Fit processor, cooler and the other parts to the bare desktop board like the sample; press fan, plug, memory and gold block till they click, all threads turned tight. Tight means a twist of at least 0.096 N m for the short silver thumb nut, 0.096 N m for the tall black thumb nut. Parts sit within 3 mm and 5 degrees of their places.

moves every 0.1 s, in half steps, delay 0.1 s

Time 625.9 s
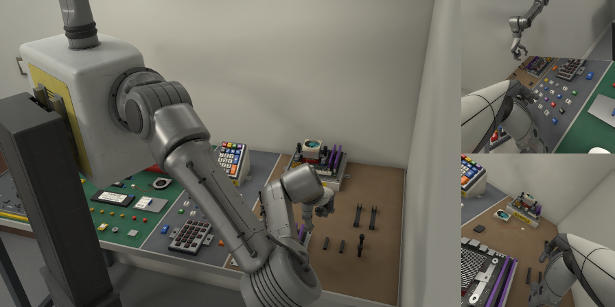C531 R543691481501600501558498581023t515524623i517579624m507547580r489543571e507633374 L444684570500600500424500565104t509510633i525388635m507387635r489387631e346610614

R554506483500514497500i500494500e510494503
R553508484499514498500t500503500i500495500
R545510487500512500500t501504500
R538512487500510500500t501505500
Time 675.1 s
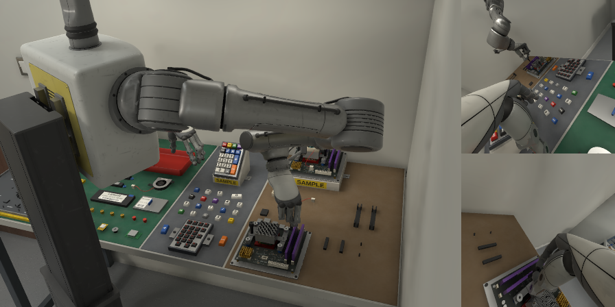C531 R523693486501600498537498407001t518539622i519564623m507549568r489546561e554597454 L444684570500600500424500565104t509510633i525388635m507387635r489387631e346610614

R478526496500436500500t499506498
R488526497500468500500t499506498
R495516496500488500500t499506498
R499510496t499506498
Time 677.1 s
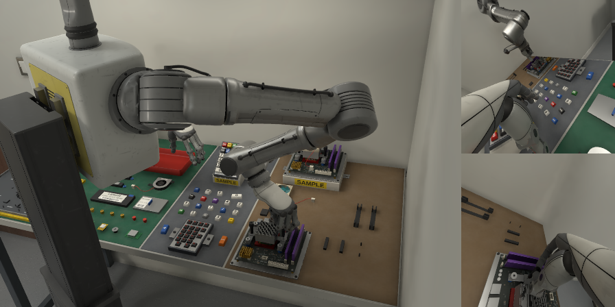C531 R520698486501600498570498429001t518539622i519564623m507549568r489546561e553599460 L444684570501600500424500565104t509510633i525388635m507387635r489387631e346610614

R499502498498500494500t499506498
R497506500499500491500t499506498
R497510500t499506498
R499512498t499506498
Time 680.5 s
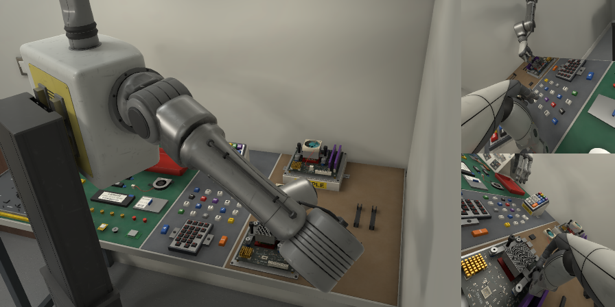C531 R520701486498600502516498599001t518538622i519562623m507549568r489546561e511631375 L444684569500600500424500565104t509510633i525388635m507387635r489387631e346610614

R499498496499628496500t499512496
R498498497499628496500t499512495
R498500497498626497500t499512496
R496500498496626498500t499512495e363612654
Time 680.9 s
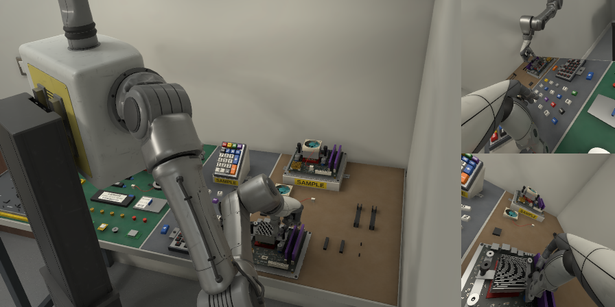C531 R520701486501600503580498560001t518538622i519562623m507549568r489546561e482656383 L444684569501600500424500565104t509510633i525388635m507387635r489387631e346610614

R497498500496626498500t499512496
R497498500496624498500t499512495e413562677
R497498500497616500500t499511496i502492496
R497498500497582500500t500504499i501496499
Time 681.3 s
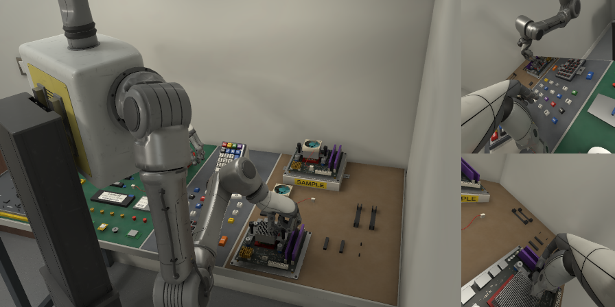C531 R520701485502600501597498477001t518538622i519562623m507549568r489546561e458675414 L444684570501600500424500565104t509510633i525388635m507387635r489387631e346610614

R499498498497540500500t500499500i499500500
R500498497497476500500i499500500e518498470
R505496496500420500500t500499500i500500499
R504496495500386500500t500499500i500500499e568466339
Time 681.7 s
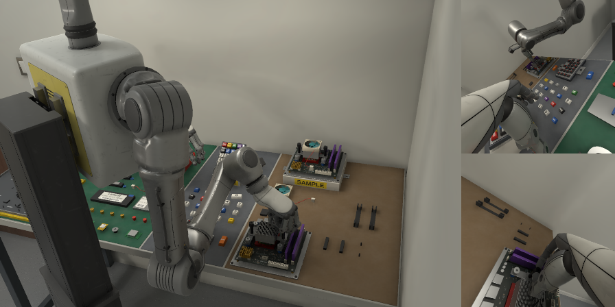C531 R520701486502600499587498450003t517537622i519564624m507549568r489546561e454677427 L444684570501600500424501565104t509510633i525388635m507387635r489387631e346610614

R502498496500376500500i500501500
R500498497501374502500t500500499i500501500e611418333
R502498499504374502500i500501500
R500498500504374502500e652370369
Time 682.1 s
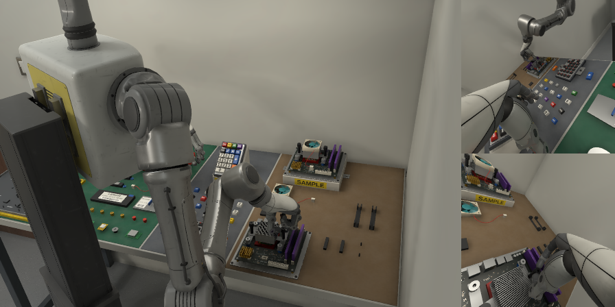C531 R520701486502600499595498530005t517535622i519564623m507549568r489546561e470667395 L443684569501600500424501565104t509510633i525388635m507387635r489387631e346610614

R500498500504374502500
R498496501502374503500
R500496500502376503500
R500496497502388503500
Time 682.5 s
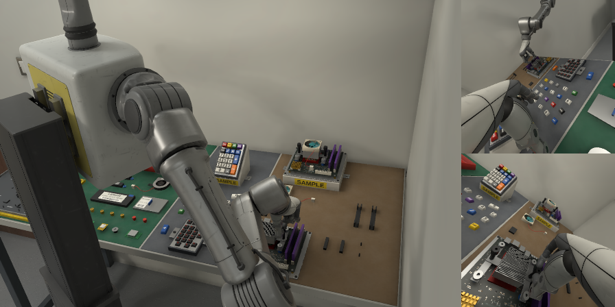C531 R520701486502600500537499593006t517535621i519565623m507549568r489546561e503639376 L444684569501600500424500565104t509510633i525388635m507387635r489387631e346610614

R503494498502402503500e642356555
R502494499501410504500
R502494499501412504500i500501500m500499502r500499502e609390596
R503496498500412503500m500499504r500499504
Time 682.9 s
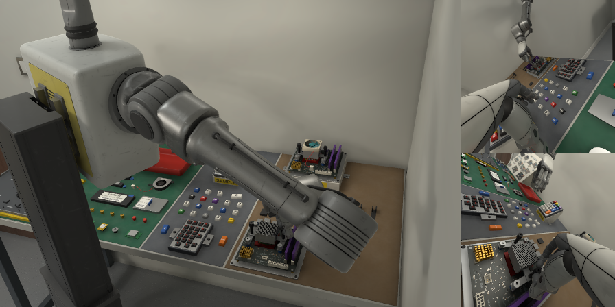C531 R520701486500600501466499594006t517535621i519565623m507549568r489546561e533610385 L444684570500600500424500565104t509510633i525388635m507387635r489387631e346610614

R500496500500408503500t500500501m500499505r500499504
R496494501500394503500r500499503
R492494503500382503500i500499500
R494494502498374501500
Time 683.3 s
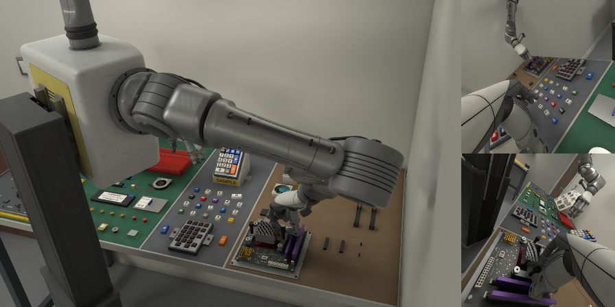C531 R521701486500600501416499554006t517535622i518567623m507547573r489545565e547600404 L444684570500600500424500565104t509510633i525388635m507387635r489387631e346610614

R494494502498374501500
R496496501496374501500m500500503r500500502e521520621
R496496501497374500500m500500505r500499504
R498498501497374500500t500499500m500500502r500499504
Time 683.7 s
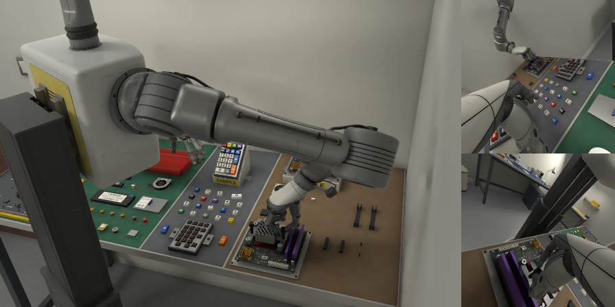C531 R520701486498600500408498460006t517535622i518566623m507547575r489544567e552605430 L444684570500600500424500565104t509510633i525388635m507387635r489387631e346610614

R497498500497376500500m500500502r500500503e503510599
R497498500499376498500m499500502e503494599
R498498497499374498500r500500501
R498498497499374498500m500500502
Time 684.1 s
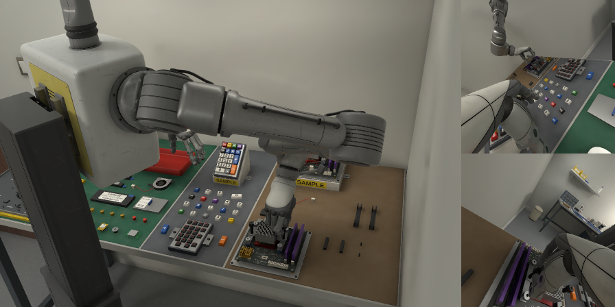C531 R520701486498600499461498408006t517534622i518566623m507547578r489544571e553605444 L444684570500600500424500565104t509510633i525388635m507387635r489387631e346610614

R499498498499374498500t500502500i500498500m500500502
R499498498500374497500t501505500i500496500e499474563
R499498498500390497500i501495500
R499496498499434498500t500499500i500495500e500476534
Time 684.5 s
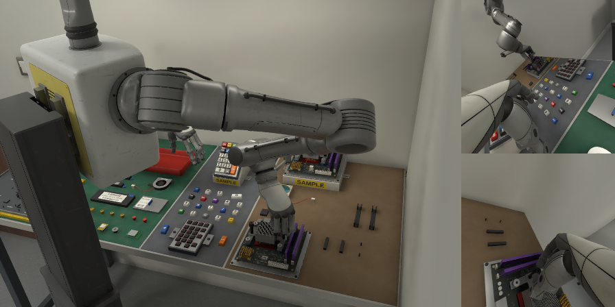C531 R520701486500600498546498411004t517536622i519565624m507547580r489543571e552604455 L444684570500600500424500565104t509510633i525388635m507387635r489387631e346610614

R498498497500476500500t500502499i500499499
Rt501507498i501495497m500500498r500500499
Rt501512496i502490495m500500496r500500497
R499498498500514500500t501510497i501492496
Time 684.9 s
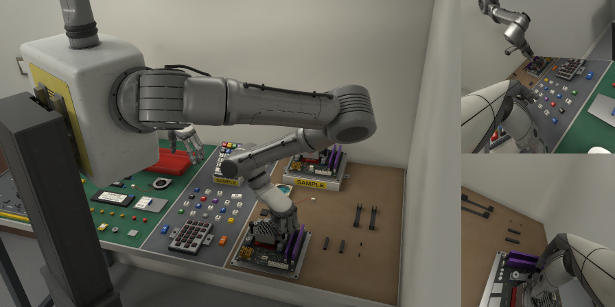C531 R520701486501600498570498428002t517537622i519563623m507547579r489543570e552601459 L444684570500600500424500565104t509510633i525388635m507387635r489387631e346609614

R499498498500556500500t501507498i501495498m500500497r500500497
R499498498500600500500t501507498i501494498m500500497r500500497
R499498498500620500500t501508497i501493497m500500497r500500497
R500498500500624500500t501510497i501491496m500500497r500500497
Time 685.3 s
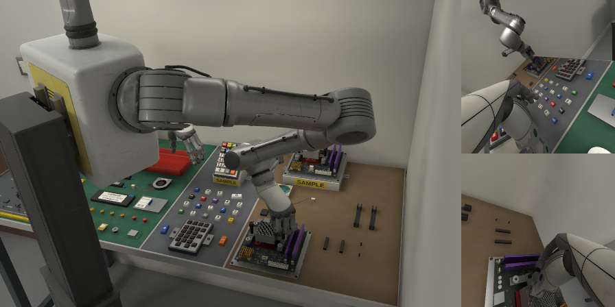C531 R520701486501600498540498409001t518538622i519563623m507547575r489543567e552601457 L444684570501600500424501565104t509510633i525388635m507387635r489387631e346609614

R500498500500624500500t501511496i502490495m500500497r500501497
R500498500500626500500t501513495i502489494m500500497r500501497
R500498500501624502500t501514494i502487493m500500497
R502498499501624502500t501514494m500501497r500501498e502490414
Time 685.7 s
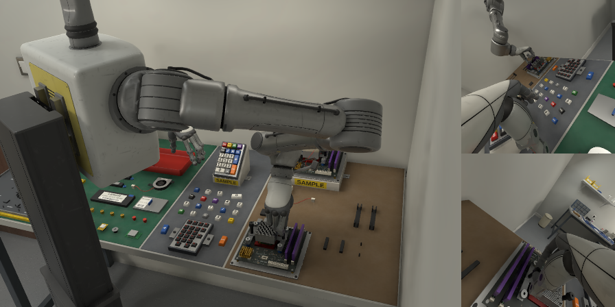C531 R520701486500600498456498410000t518538622i519562623m507547571r489544563e554602446 L444684570501600500424501565104t509510633i525388635m507387635r489387631e346609614

R502498499501624502500t501514495
R502498499500626500500t501514495m500501499r500501499
R502498499502626499500t501514495r500502499e486484392
R500498497503624500500t501514495
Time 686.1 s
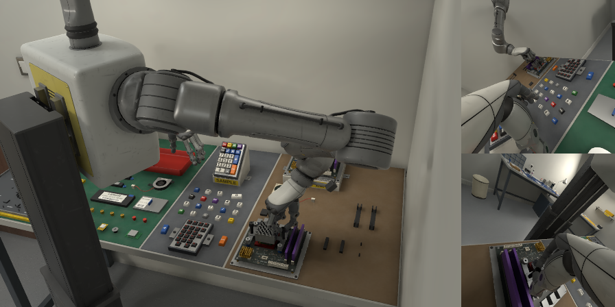C531 R520701486498600498401498487000t518539622i519562623m507548568r489546561e552599422 L444684570501600500424501565104t509510633i525388635m507387635r489387631e346609614

R502498496503622500500t501514495e477474400
R502498496502616499500t501514495
R503498498502604499500t501513495e468494415
R500498497504590499500t501513495e449532403
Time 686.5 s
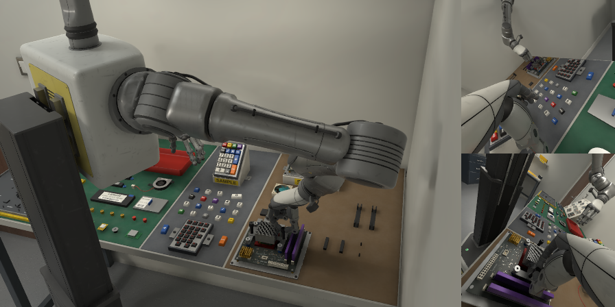C531 R520701486499600499418499557000t518539622i519563623m507548568r489547560e549595408 L444684569501600500424501565104t509510633i525388635m507387635r489387631e346610614

R499498498504584499500t501513495
R496498498504582499500t501513495
R497498500503582498500t501513495
R497498500503586498500t501514495
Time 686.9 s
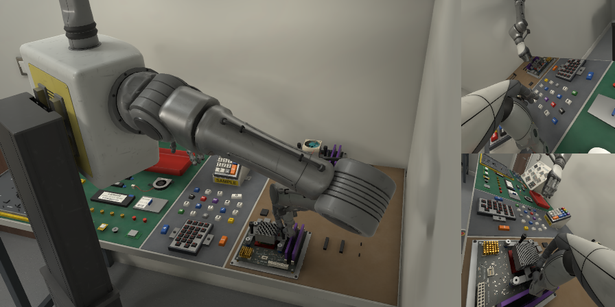C531 R520701486498600500465499594000t518539622i519562623m507548568r489547560e537606388 L444684569501600500424501565104t509510633i525388635m507387635r489387631e346610614

R497498500502602496500t501514495e346654434
R499498498502616496500t501514495
R500498497502626496500t501514494
R500498497499628496500t501514494
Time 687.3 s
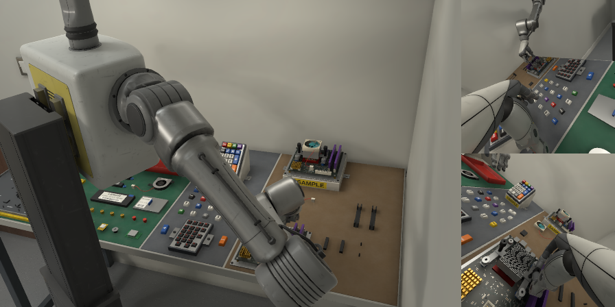C531 R520701486499600501532499595000t518538622i519562623m507548568r489547560e509634375 L444684569500600500424500565104t509510633i525388635m507387635r489387631e346610614

R499498498499628496500t501514494e329652598
R499498498498626497500t501514494
R499498498498626497500t501514494
R499498498498624497500t501515494e396580670
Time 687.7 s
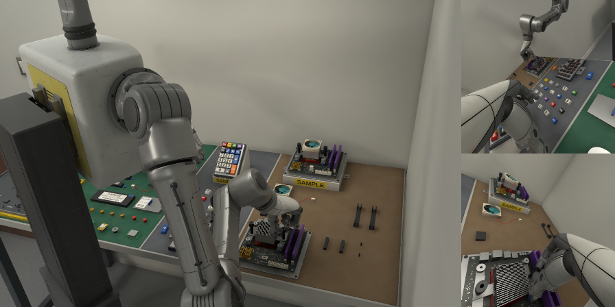C531 R520701486501600502594499535001t518538622i519561623m507548568r489547560e474664391 L443684570501600500424500565104t509510633i525388635m507387635r489387631e346610614

R497496500496622498500t501515495i502489495
R497496500496608498500t501511496i502492496e446534658
R497498500497572500500t500503499i500498499
R499498498499522498500t500499500i500500499
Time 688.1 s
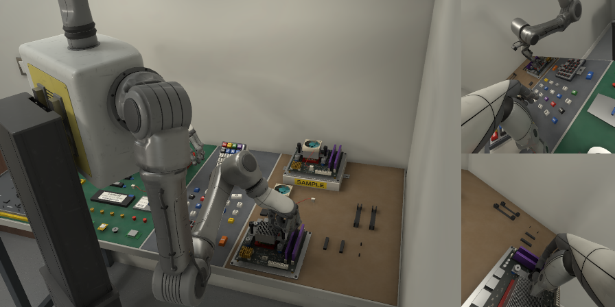C531 R520701486501600500589499455001t518538622i519562623m507548568r489547560e456676424 L443684570501600500424501565104t509510633i525388635m507387635r489387631e346610614

R502498496499458498500e523494444
R502498496499406498500t500499500i500500499
R502498496500380500500t500499500e576454336
R501498494501376502500t500499499i500501500
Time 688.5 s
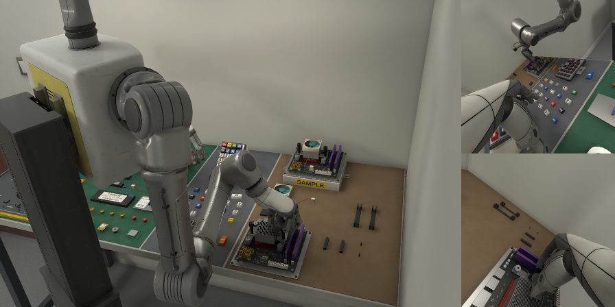C531 R520701486502600499596497472004t517536622i519563623m507548568r489547560e459675416 L443684570501600500424501565104t509510633i525388635m507387635r489387631e346610614

R500498497501374502500i500501500e618406340
R500496500503374500500
R500496500503374500500e657360383
R500496500504374502500
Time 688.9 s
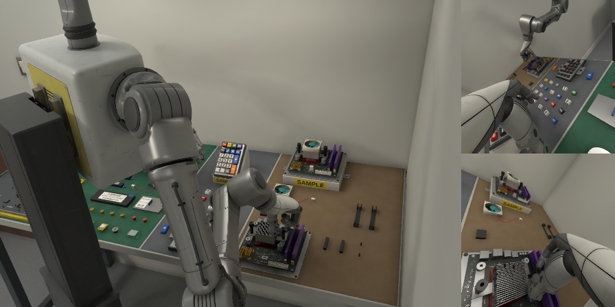C531 R520701486502600499583498556006t517535621i519564623m507548568r489547560e482658385 L444684570501600500424501565104t509510633i525388635m507387635r489387631e346610614

R498496501502374503500t500501500i500501500m500500501r500499501
R498496501502380503500t500500501i500502501m500499506r500498505
R502496499502396503500m500499507r500497506
R503494498502412503500e629368565
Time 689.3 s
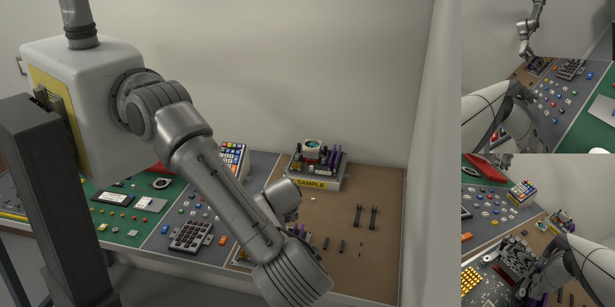C531 R520701486502600501501499600006t517535622i519566623m507547572r489545563e524620379 L444684569500600500424500565104t509510633i525388635m507387635r489387631e346610614

R502494499501418504500
R500496500500420503500m500500502r500500503e604392602
R503496498498420501500m500499503r500500504
R502496499498418501500i499501500m500499503r500500504e562444596
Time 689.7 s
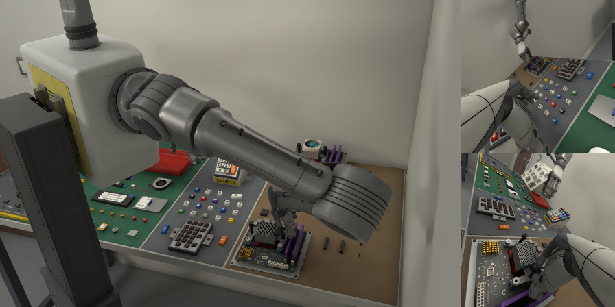C531 R520701486500600502453499588006t517535622i519566623m507547575r489544567e540603392 L444684569500600500424500565104t509510633i525388635m507387635r489387631e346610614

R498494501498404501500m500500502
R492494503500386503500m500501502
R492494503498376504500i500499500
R494496502497374502500e526524617
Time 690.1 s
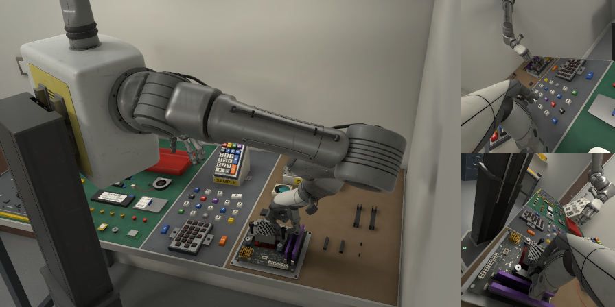C531 R521701486500600501409499541007t517535622i518568624m507547579r489544571e549597410 L444684570500600500424500565104t509510633i525388635m507387635r489387631e346610614

R496496501498374501500
R497496502497374500500m500500501
R496498501497374500500e508514613
R497498500499374498500
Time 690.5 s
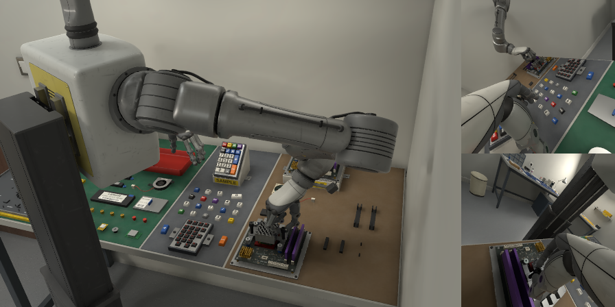C531 R520701486498600500410498456007t517535622i518568624m507547580r489544571e553601431 L444684570500600500424500565104t509510633i525388635m507387635r489387631e346610614

R499498498499374498500
R499498498498374497500e495504585
R499498498498374497500
R499498498499374498500i500498500
